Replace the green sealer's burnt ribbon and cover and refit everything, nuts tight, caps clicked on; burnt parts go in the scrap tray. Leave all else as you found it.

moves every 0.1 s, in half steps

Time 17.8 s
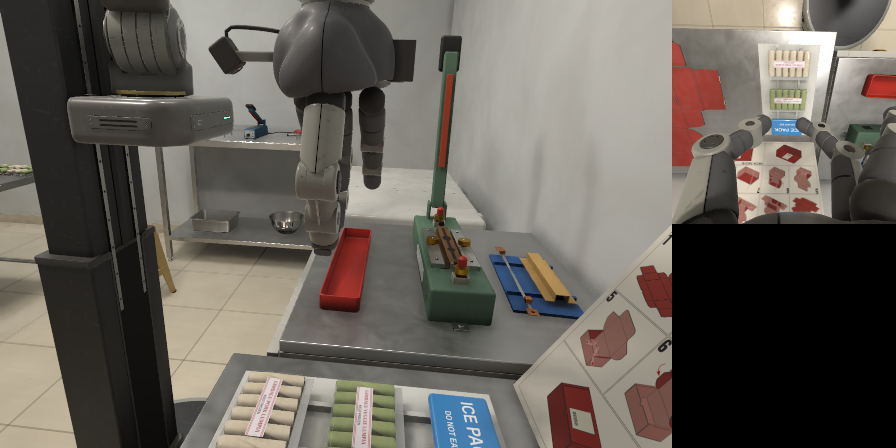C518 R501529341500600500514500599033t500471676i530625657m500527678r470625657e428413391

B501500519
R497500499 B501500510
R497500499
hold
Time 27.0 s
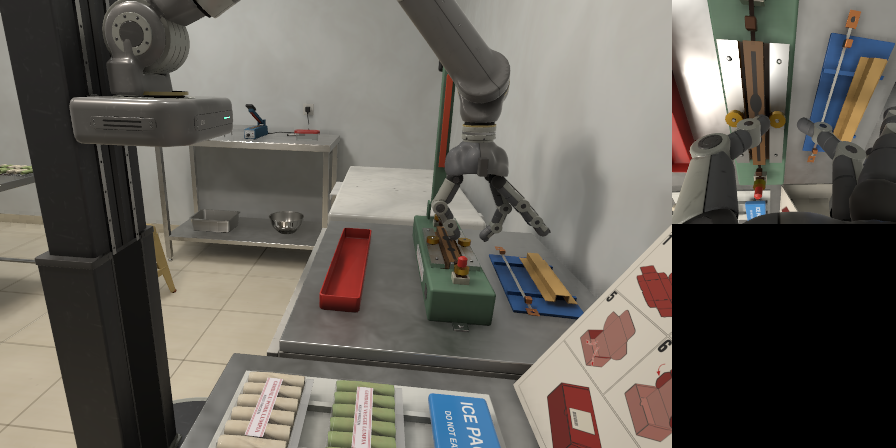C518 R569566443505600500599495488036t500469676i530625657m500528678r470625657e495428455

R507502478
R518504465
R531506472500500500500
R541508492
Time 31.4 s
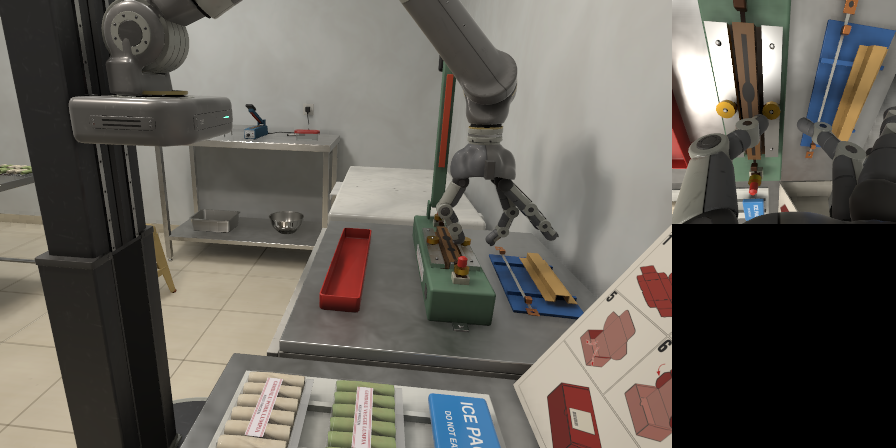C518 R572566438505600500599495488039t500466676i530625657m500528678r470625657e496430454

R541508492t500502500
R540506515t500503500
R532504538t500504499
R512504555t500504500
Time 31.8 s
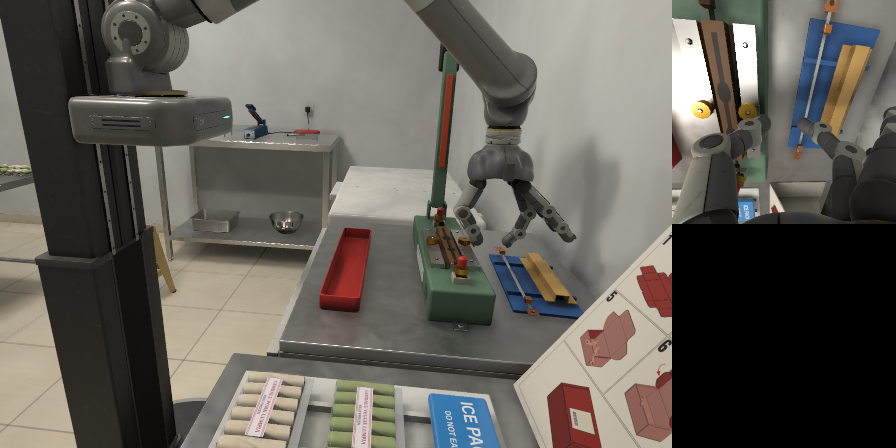C518 R579567440505600500599495489033t500472675i530625657m500528678r470625657e499436454

R488504561
R465498540t500497501
R454494511t500495501
R457494482t500494501
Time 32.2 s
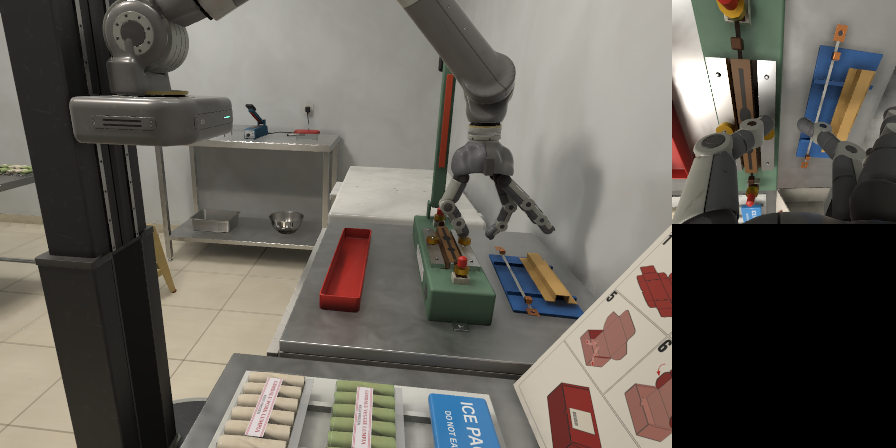C518 R572566447505600500599495488032t500473675i530625657m500528678r470625657e497431458

R468498465t500493501
R490502456
R510504456t500496501
R531506472t500498501
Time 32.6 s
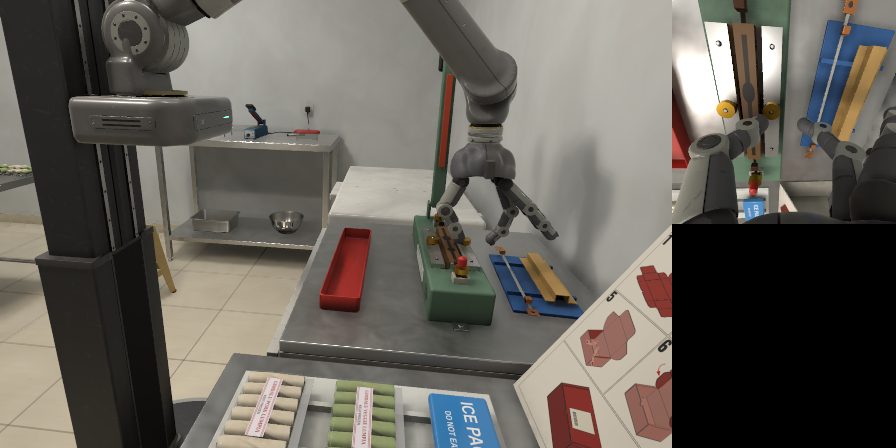C518 R571566438505600500599495488039t500466676i530625657m500528678r470625657e496430454

R541508492t500500501
R540506515
R532506538t500504500
R512506555
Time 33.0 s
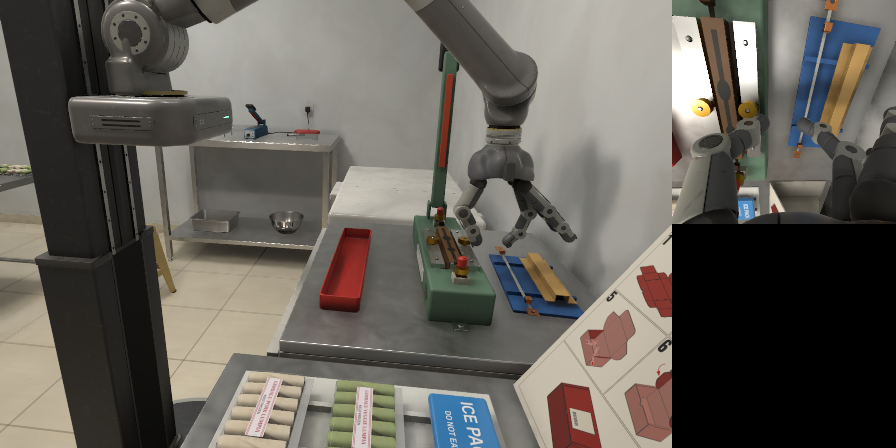C518 R578566437505600499599495489037t500468676i530625657m500528678r470625657e499436454

R488506566t500502500
R464500542t500497501
R452494512t500495501
R458492481t500495500
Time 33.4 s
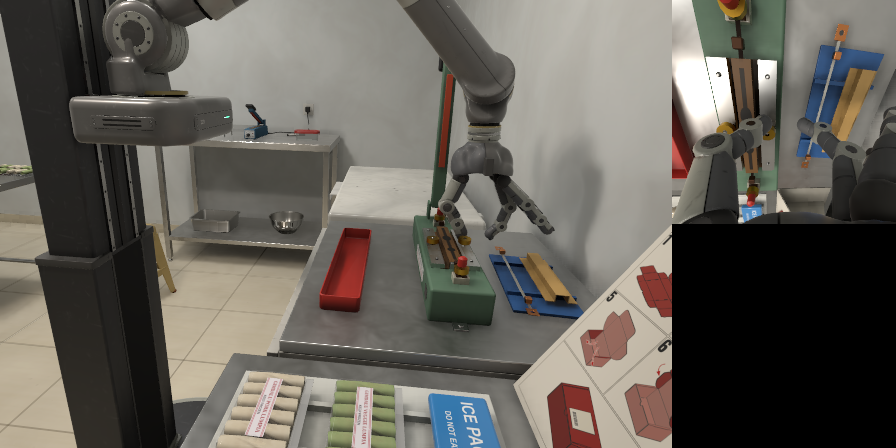C518 R572566447505600499599495488034t500471676i530625657m500528678r470625657e497431458

R467496468t500496500
R476492477
R481488494500492500500
R488492502498454501500t500507498i500497502m500490497r500497502
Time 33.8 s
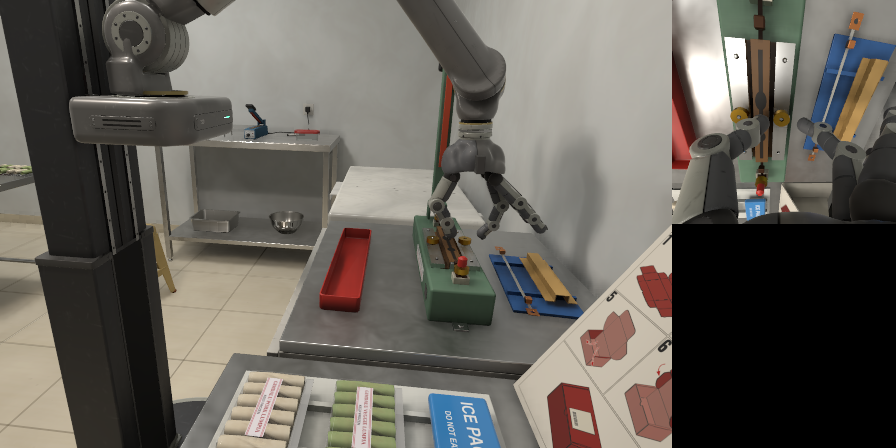C518 R567564443506600500600494495037t500468676i530625657m500528678r470625657e494427455

R496496502498412501500t500504500i500500501m500498500r500500501
R499500498501394502500t500510497i500498502m500487496r500498502
R501500497501392502500t500500501i500502499m500503502r500502499
R500500500500392500500
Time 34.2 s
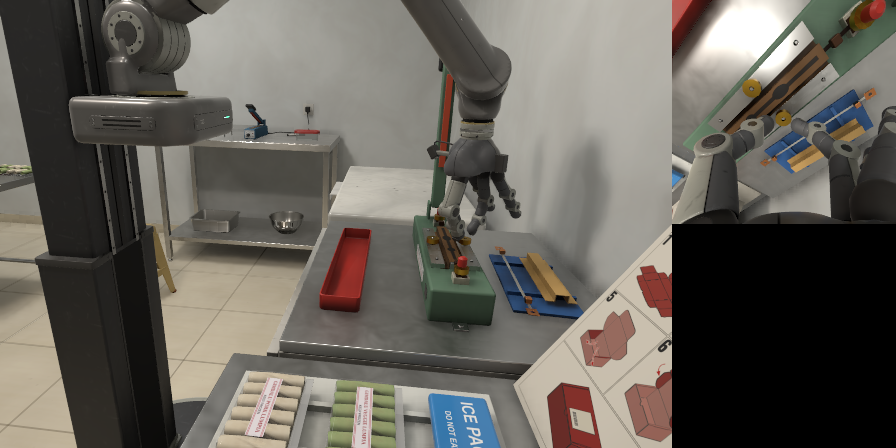C518 R567564443504600503579495561022t500474675i530624658m500520676r470624658e493427445

R501500502500400500500m500507502
R500500500500438500500
Rt500499500
hold
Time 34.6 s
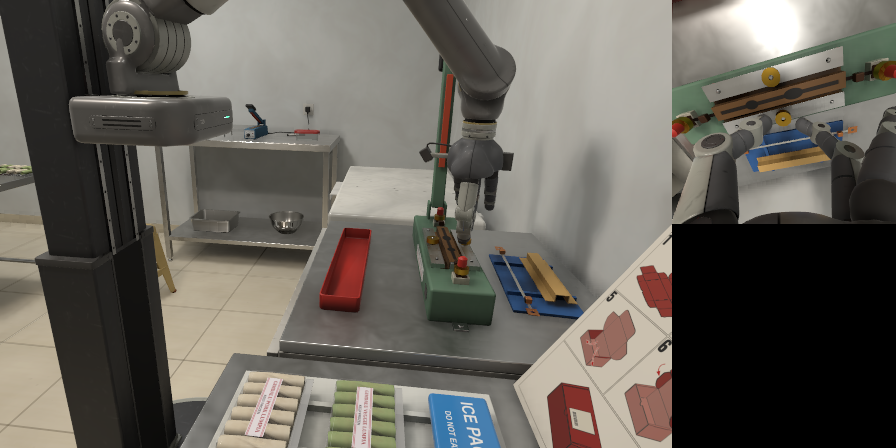C518 R567564443502600504542495591031t500472676i530625657m500526678r470625657e492428439

hold
hold
hold
R500514500
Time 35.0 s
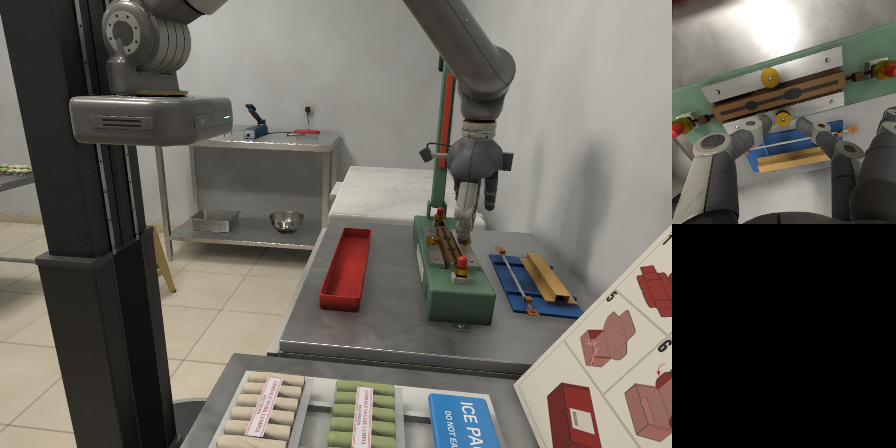C518 R567564443502600504542495591032t500471676i530625657m500526678r470625657e492428439

R500524500t500504500m500496500
R500520500t500505500m500495500
R500508500t500505500
R500502500t500505500m500495500
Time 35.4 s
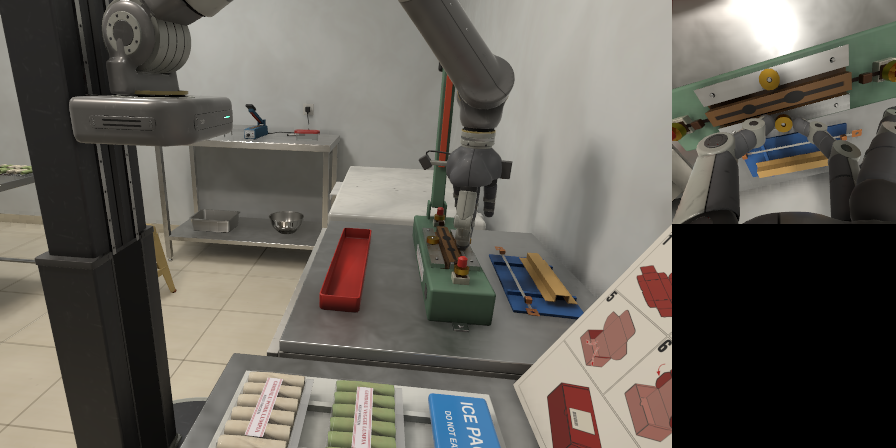C518 R567568443502600504542495590023t500476676i530625657m500522678r470625657e494431439

Rt500505500m500495500
Rt500501500m500499500
Rt500504499i500499501m500494498r500499501
Rt500508497i500495504m500488495r500495504
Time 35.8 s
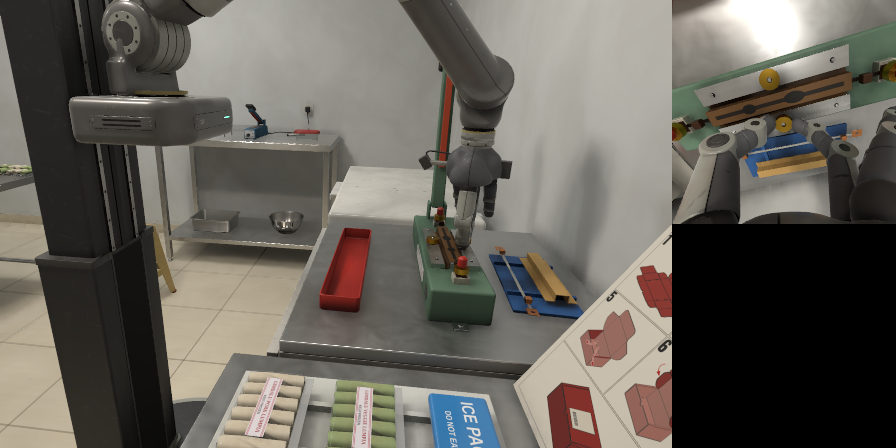C518 R567568443502600504542495590020t500477676i530624657m500520678r470624657e494431439

R500500500t500512495i500491507m500483493r500491507
R500496500
R500494500t500512496i500492506m500483494r500492506
R500490500t500511496i500492506r500492506
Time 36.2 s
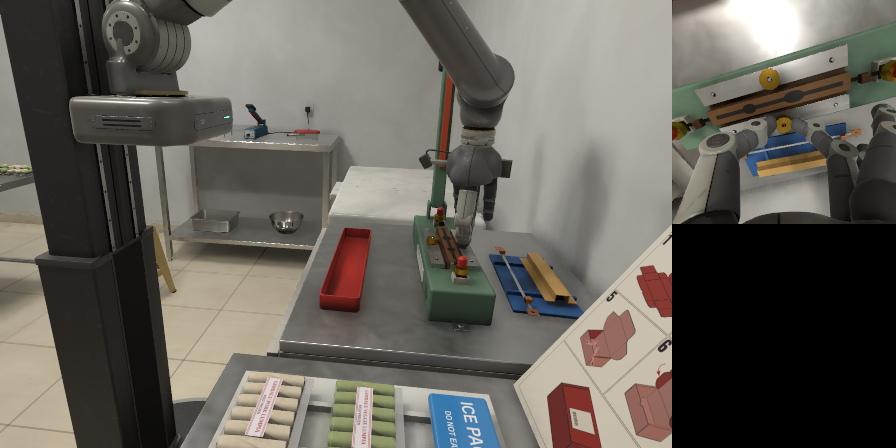C518 R567567443502600504542495590018t500478675i530614665m500519677r470614665e494430439

R500486500i500492505r500492505
R500480500i500492505r500492505
R500474500i500492505r500492505
R496470497500504500500i500492505r500492505
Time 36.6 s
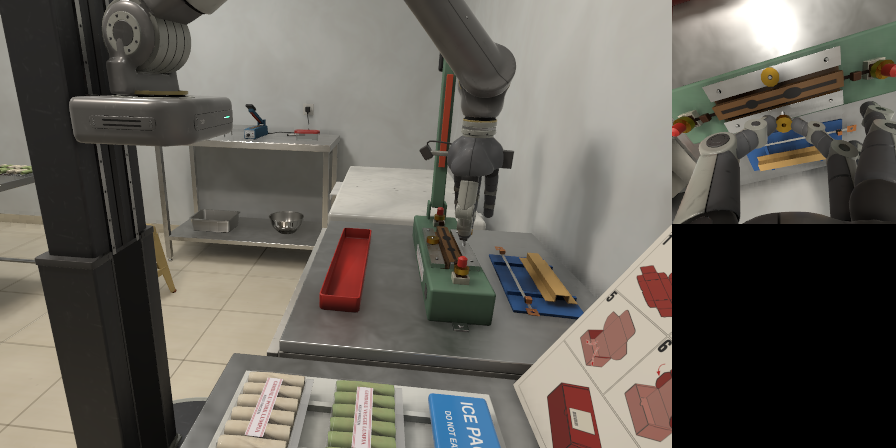C518 R567562443502600504543495590018t500478675i530604672m500519678r470604672e492428439

R481468485500528500500i500492504r500492504
R463466470500556500500
R448476458501578502500i500496502r500496502
R440492453501592502500i500497501r500496501
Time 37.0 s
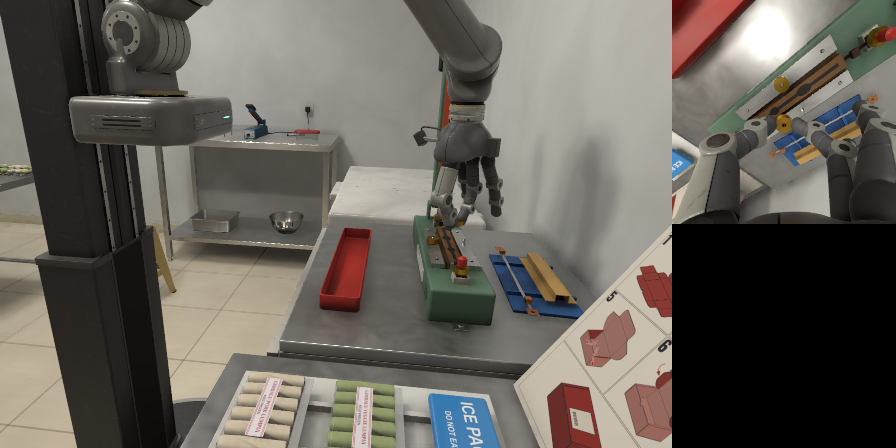C518 R558557436504600503579495561018t500478675i530597675m500519678r470597675e486419440

R439500449499598503500e478470527
R439500449499598503500
R439500451499596503500
R439500449499596503500
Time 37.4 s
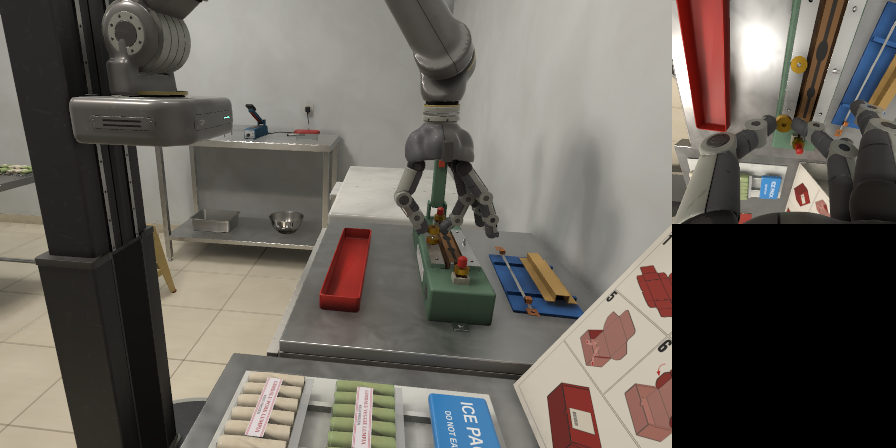C518 R546557426504600500600496499018t500478675i530595676m500519678r470594676e481413445

R438500447499598503500
R439500449501598502500
R439504449501596502500
R442512452501592502500
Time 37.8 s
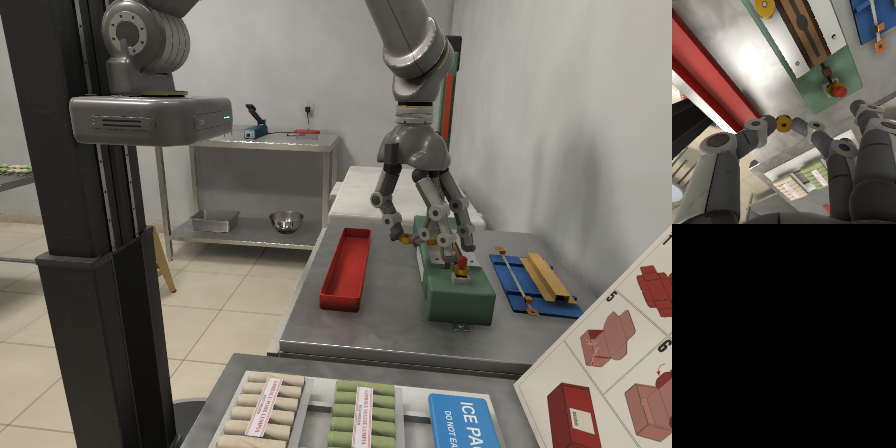C518 R532557414502600499572497431018t500478675i530595676m500519678r470594676e479410448

R458538464501568502500
R475562479499540503500
R490574490499518503500
R498574496
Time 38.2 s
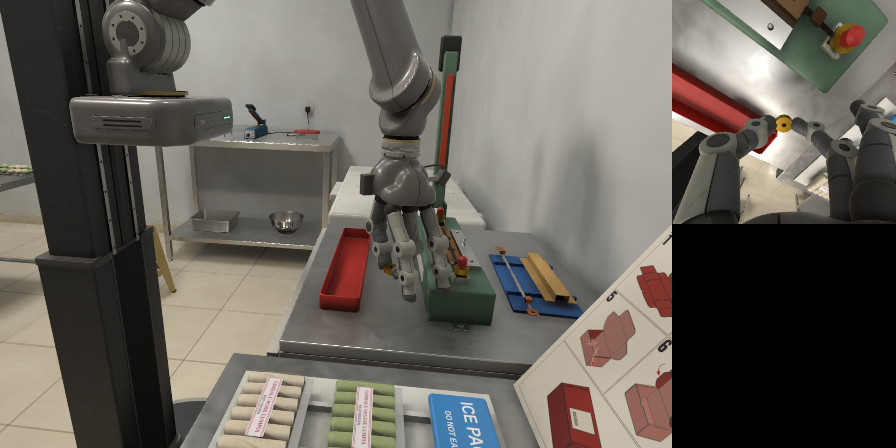C518 R526571409500600499542499409018t500478675i530595676m500519678r470594676e485417445

R498572501
R498568501
R500550500
R500530500499500498500t500508497m500487495
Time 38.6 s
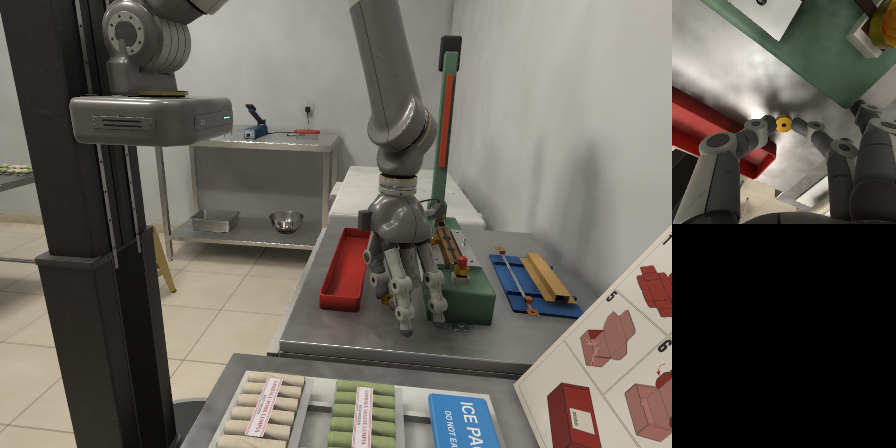C518 R526584409500600499542499409018t500478675i530595676m500519678r470594676e492427441

R500514500t500503499m500495498
R499506503t500499500m500501500
Rt500498500m500502500
R500500500t500497500m500503500
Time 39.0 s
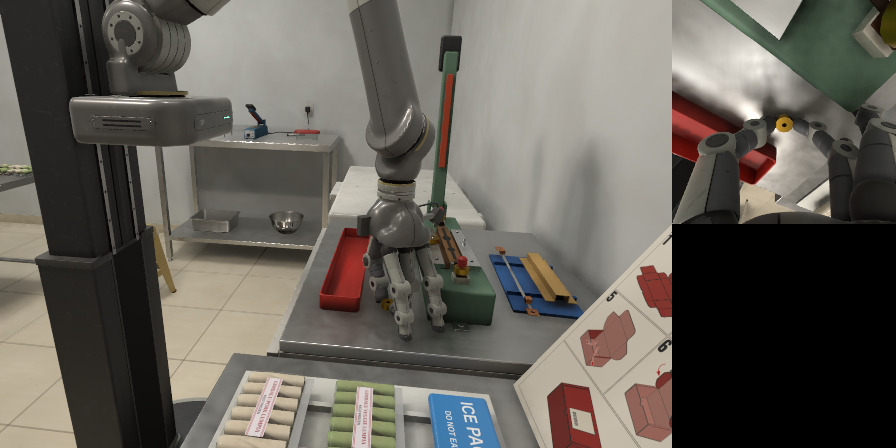C518 R526586409500600498542498409022t500477675i530595676m500522678r470594676e492428440

Rt500497500
Rt500497500i500504498m500502500r500504498
R500494500
R500460500
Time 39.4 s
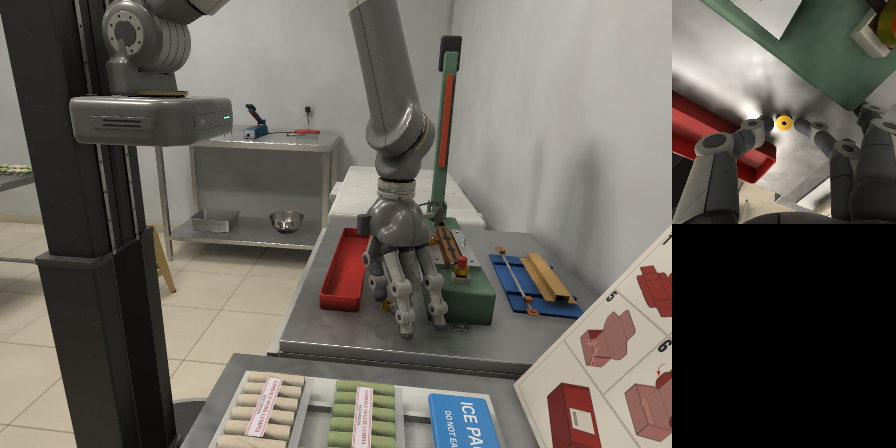C518 R526585409500600498542498409027t500474675i530597675m500524678r470596675e492428440

R500424500i500512494r500511495
R498406501i500515491r500514492
R503406505500504500500t500498500i500516490m500502500r500519488
R520420525500522500500i500514490
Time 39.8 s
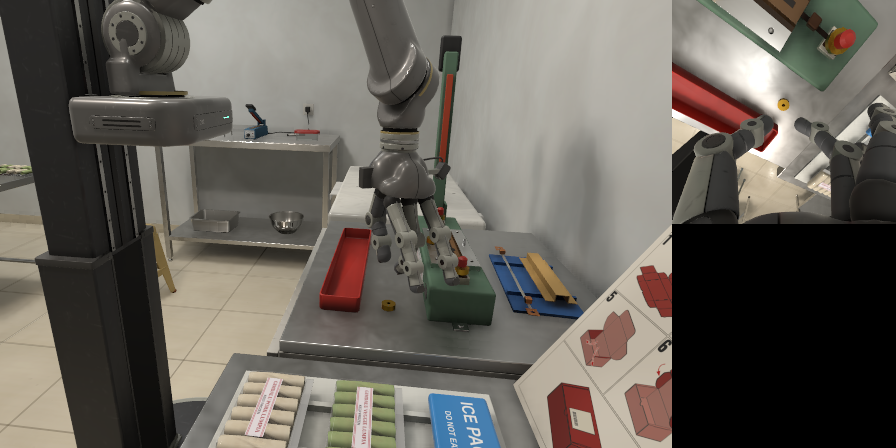C518 R527564410502600498539497408029t500473675i530615665m500525678r470614665e483415446

R536436551500542500500i500510492r500509493
R553464578498560501500i500507494r500507495
R566490594496572502500i500505496
R572502600496578502500r500504497
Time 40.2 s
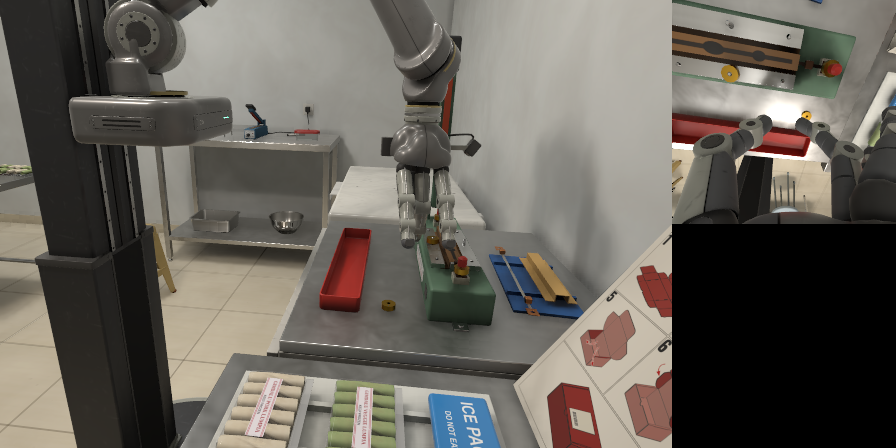C518 R539558427500600496492496400031t500472676i530624657m500526678r470624658e484414465

R572504600498578501500
R560514586498568501500
R548528568498554501500
R529524537499530498500
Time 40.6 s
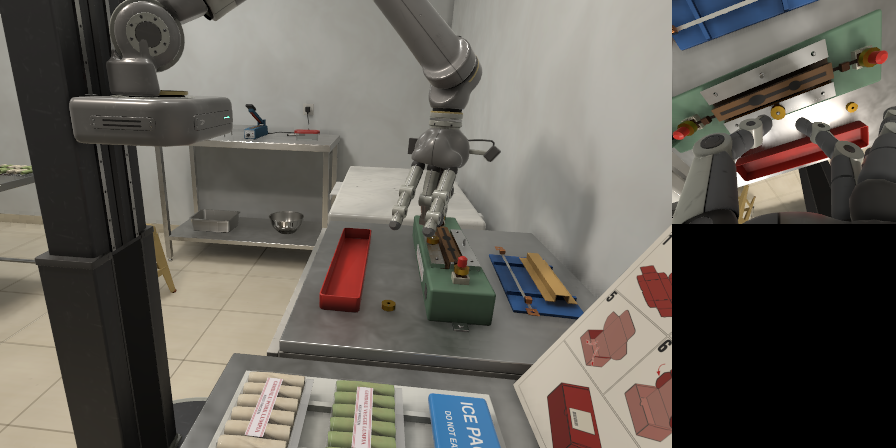C518 R551562445497600495447494415031t500472676i530625657m500526678r470625657e489426485

R508510511499510498500
hold
hold
hold
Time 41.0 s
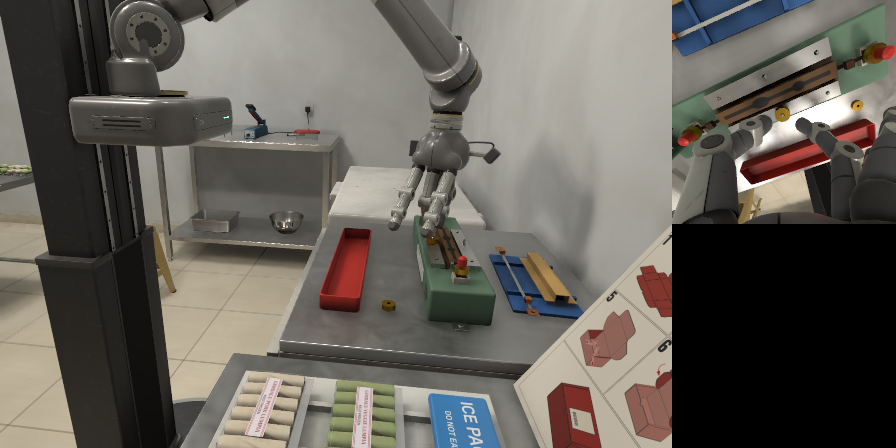C518 R551562445497600495445494416031t500472676i530625657m500526678r470625657e490427486

R501512497
R498522496
R498524496
R500520500t500503500m500496500
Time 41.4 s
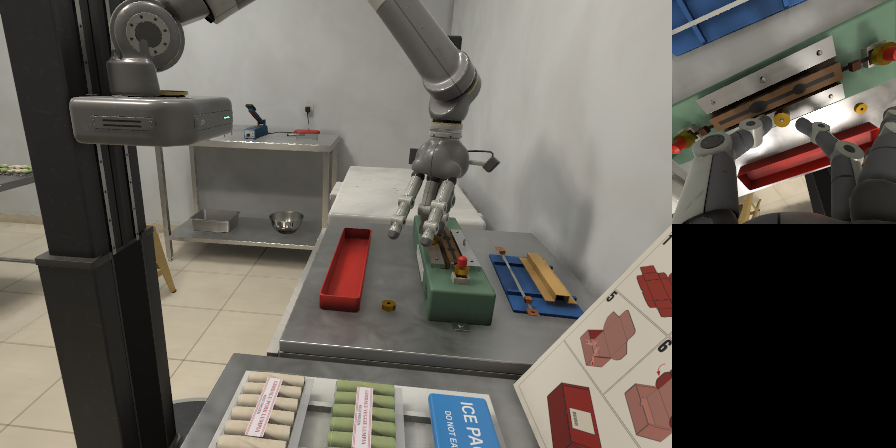C518 R551566444497600495446494416031t500472676i530625657m500526678r470625657e491429486

R500512500t500504500m500495500
R499506498t500504500m500495500
Rt500504500m500495500
Rt500504500m500495500
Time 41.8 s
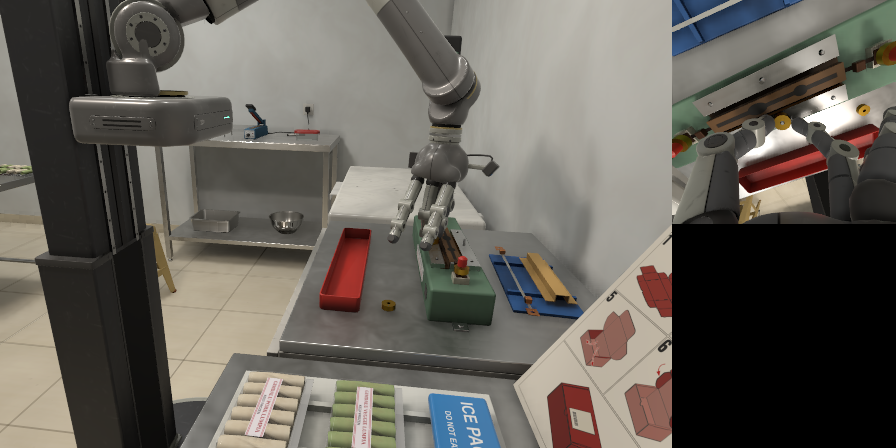C518 R551568445497600495446495416021t500476676i530625657m500520678r470625657e492431485

Rt500499500m500495500
Rm500499500
R500500500500494500500t500513495i500497503m500480491r500497503
R500502500500466500500t500528488i500493506m500462478r500493506
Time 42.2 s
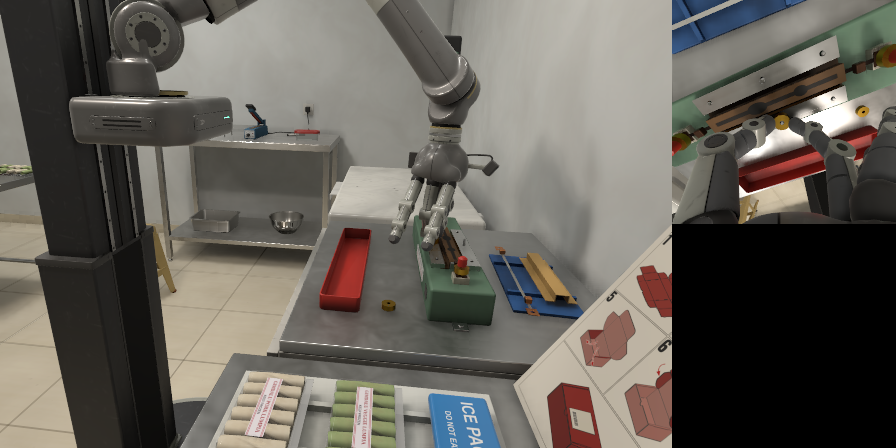C518 R551568444498600495450494413015t500477675i530624658m500516677r470623658e492430485

R500500500500436500500t500537481i500493506m500450466r500493506
R498502501501424502500t500533483i500492506m500458474r500492506
R499506503501422502500t500523488i500492506m500460473r500492506
R497506504501420502500t500524487i500492506r500492506
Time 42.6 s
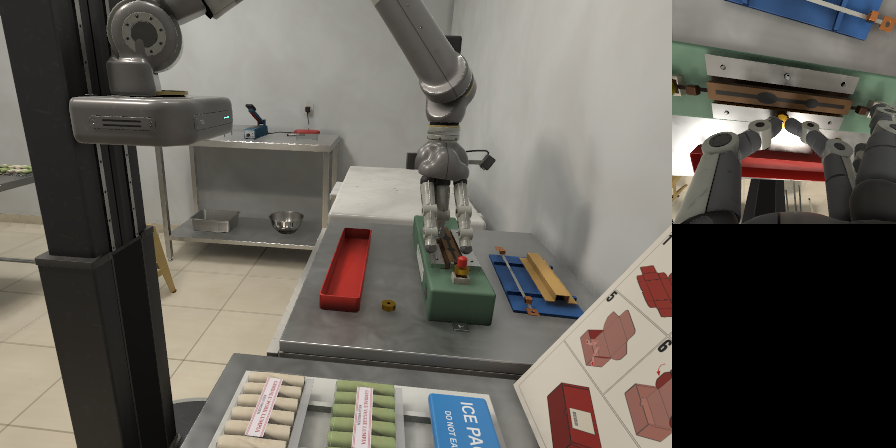C518 R552567444501600494505494400002t500485672i530613666m500511675r470613666e491426478

R497506504500426500500i500492505m500459471r500492505
R496506505500454500500t500525486i500492505m500458470r500492505
R496506505501484502500t500526486i500493504m500457470r500493504
R496506502i500493504m500456469r500493504
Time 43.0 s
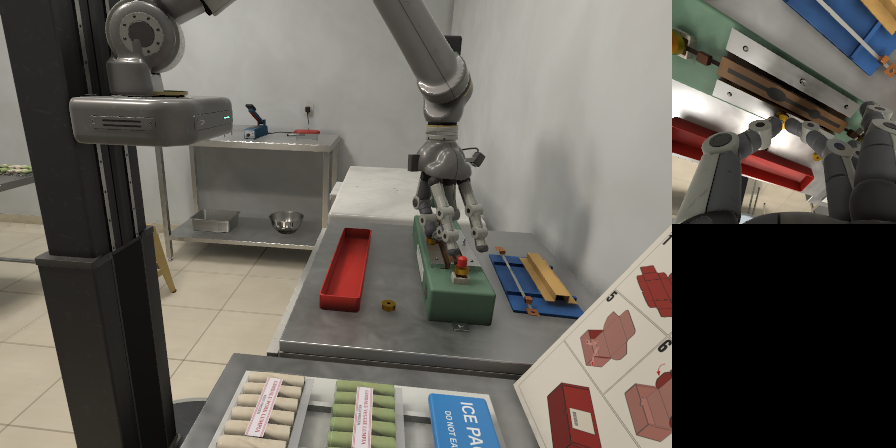C518 R552567444502600495533494406002t500486672i530604672m500511675r470604672e490423473

hold
Ri500496502m500457470r500496502
Rt500517491i500504498m500469480r500504497
Rt500500499i500515490m500494496r500515490
Rt500487503i500520486m500513502r500516490
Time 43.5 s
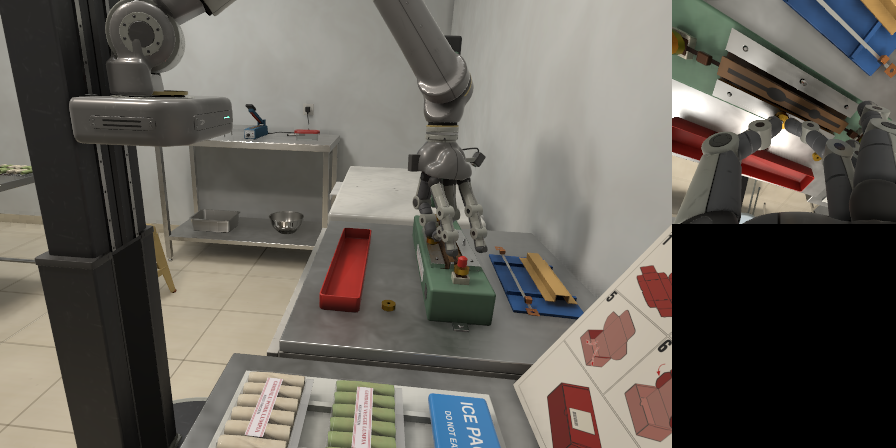C518 R552567444502600495533495406002t500485672i530606671m500511675r470606671e490423473

Rt500485504i500519486m500517503r500516489
Rt500482505i500511491m500518504r500512491
Rt500482505i500505496m500508501r500508493
Rt500491502m500502500
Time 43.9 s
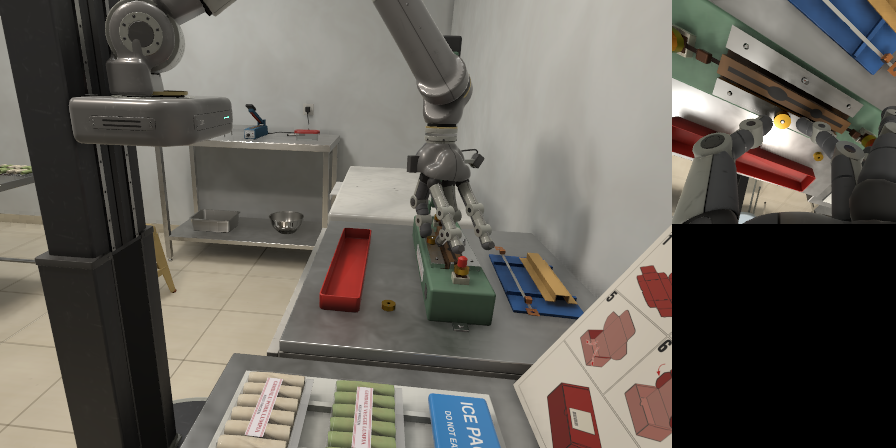C518 R551567444502600495533495406031t500472675i530623658m500527678r470623659e491424473

Rt500500501m500499500r500501499
R498490501t500504499r500505496
R500482500500506500500r500505496
R500486500500534500500r500502498
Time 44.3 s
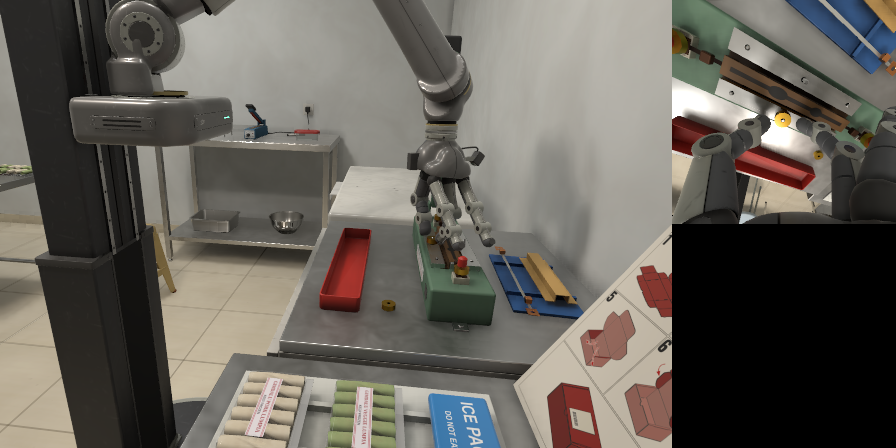C518 R551566445502600495531495405034t500470676i530625657m500527678r470625657e490423473

R500496500500564500500
R501502502500576500500t500501500
R500500500500578500500r500502498
R499500498500578500500r500503497
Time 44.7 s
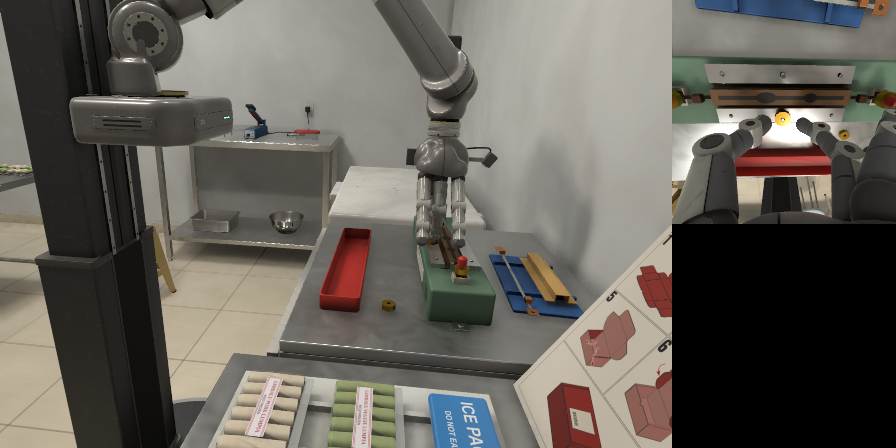C518 R551565445499600495477495403032t500471676i530625657m500527678r470622659e490426481

R499500498500572500500
R500500500500544500500
hold
hold
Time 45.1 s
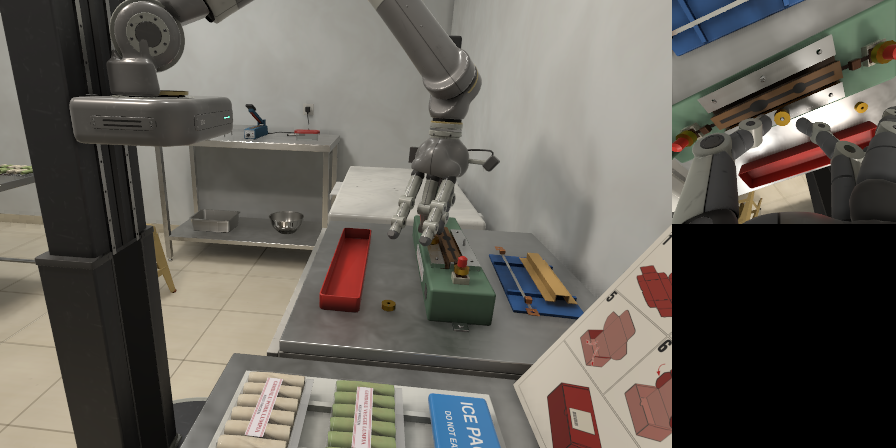C518 R551565445497600496445495417032t500471676i530625657m500527678r470622659e491429485

R502508499
R500514500t500504500m500496500r500502498
R500514500m500495500
Rt500504500m500495500
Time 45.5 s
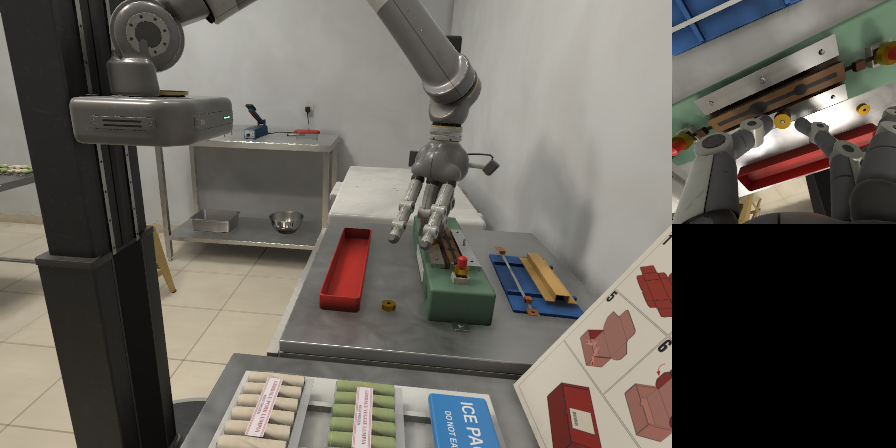C518 R551567445497600496446495416027t500474676i530625657m500524678r470622660e492430485

R500502500t500504500m500495500r500503497
Rt500504500m500495500
Rt500499500m500495500
Rt500501500m500499500
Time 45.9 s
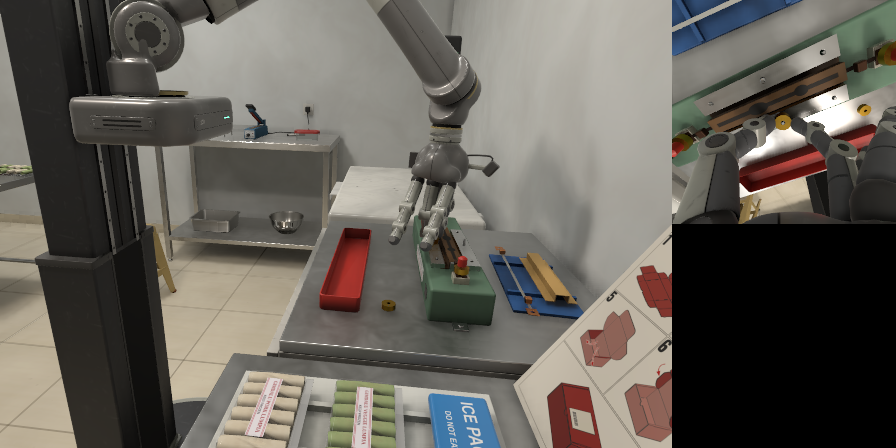C518 R551568445497600496446495416020t500476676i530625657m500519679r470621661e492430485

R499500498500494500500t500514495i500498502m500479491r500502498
R500500500500466500500t500528488i500495505m500461478r500499501
R500500500500438500500t500537480i500491507m500450465r500495504
R497502499500424500500t500534482i500492507m500455470r500493505
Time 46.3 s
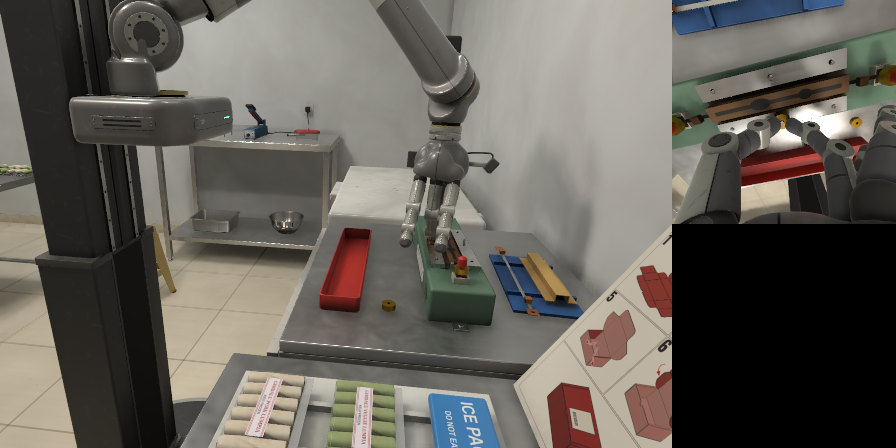C518 R551567444498600495462495408005t500483673i530621660m500512675r470619662e492428482

R499506503500422500500t500524487i500492506r500493505
R499506503498422501500i500492506m500458471r500492505
R498506501500426500500t500525486i500492505m500457470r500492505
R496506502501454502500t500526486i500493505m500456469r500492505
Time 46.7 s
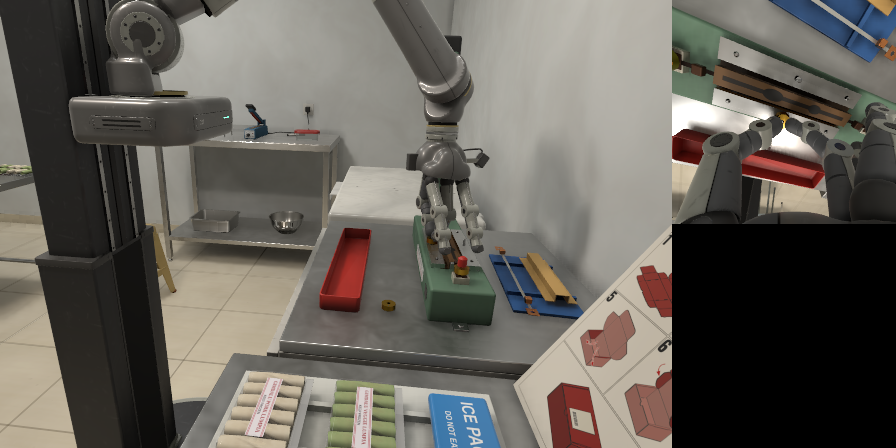C518 R552567444502600494519494402002t500486672i530611668m500511675r470609669e490424474

R496508502501484502500i500494504r500492505
hold
Ri500500499r500496502
Rt500525486i500502499m500457470
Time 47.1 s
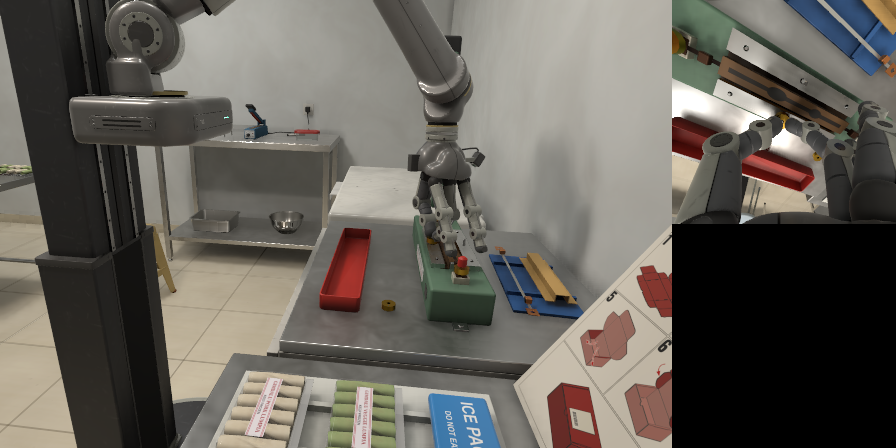C518 R552567444502600495533495406002t500486672i530604673m500511675r470600674e490423473

Rt500517491i500507495m500468480r500506496
Rt500499500i500512491m500493496r500515490
Rt500487503i500509493m500513502r500521485
Rt500484504i500518485m500516503r500518487
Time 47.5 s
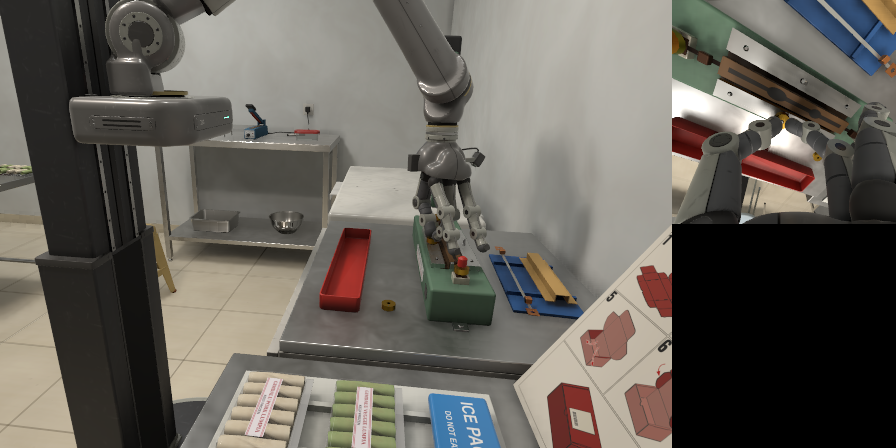C518 R552567444502600495533495406002t500486672i530609669m500511675r470609668e490423473

R496506502t500481505i500516487m500519504r500512491
Rt500481505m500508501r500505496
Rt500486503i500505496m500501500
Rt500499501i500501499
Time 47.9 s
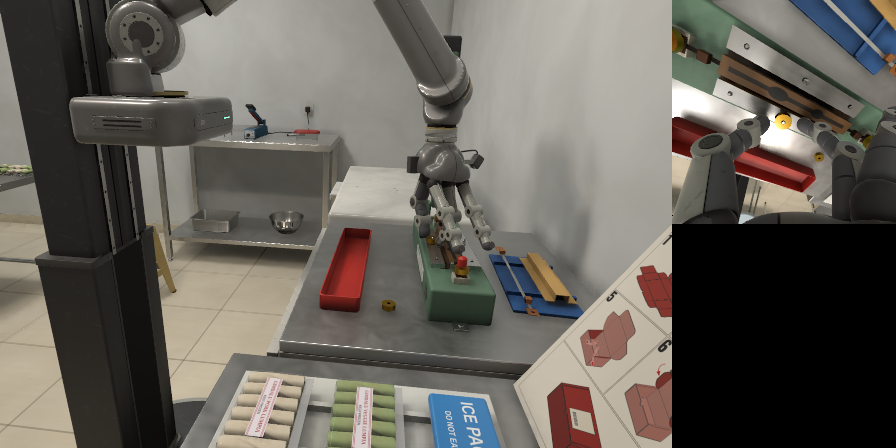C518 R551568444502600495533495406036t500468676i530625657m500528678r470624657e491424473

R500490500t500503500
R500482500500506500500t500505499
R500486500500534500500
R500496500500562500500
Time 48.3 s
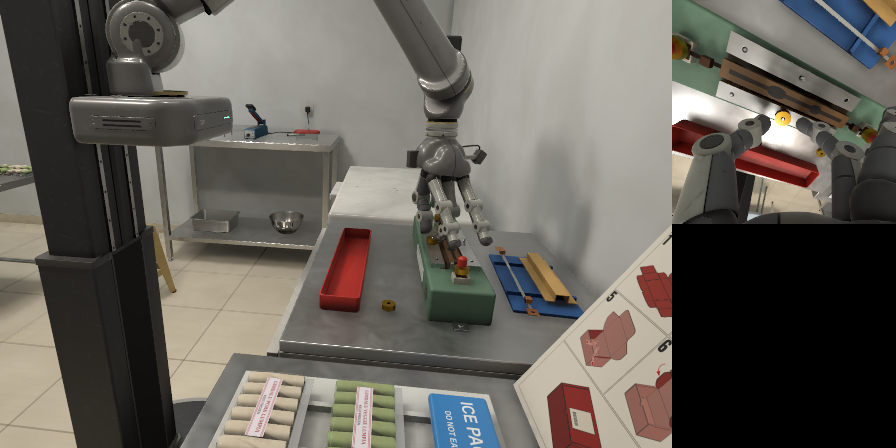C518 R551565445501600495527495404034t500470676i530625657m500527678r470625657e490423474

R500500500500576500500
R500500500498578501500
R500500500498578501500
R500502500500572500500
